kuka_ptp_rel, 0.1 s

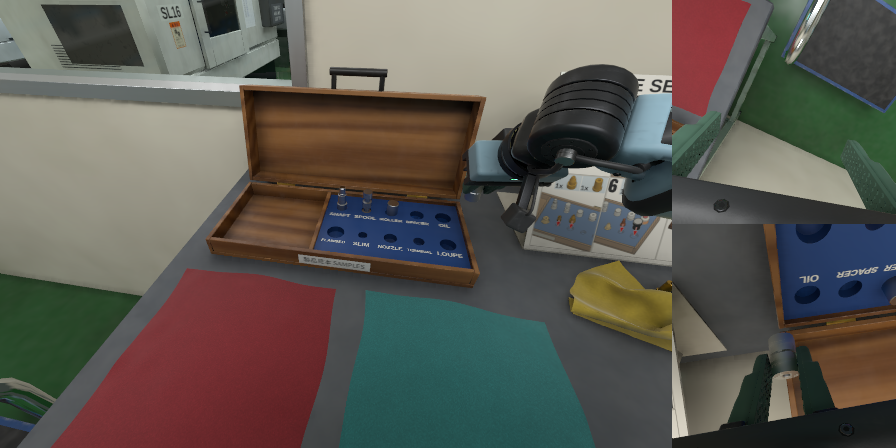R joints 136 54 -89 112 -118 80 -113, 623 -281 115, 64 -9 -77, 13 99 -1, 23. L joints 15 127 40 96 127 -99 29, 461 381 249, 0 0 -100, 0 100 0, 110. Torso joints 262. Base. Head -5 40. Camera 242 -7 372, 76 -7 -64, -9 -100 0

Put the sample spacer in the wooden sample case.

R: PTP_REL {A1 -0.28, A2 -0.62, A3 0.21, A4 -0.46, A5 0.40, A6 -1.05, A7 -1.65}
R: GRIP(17.9)
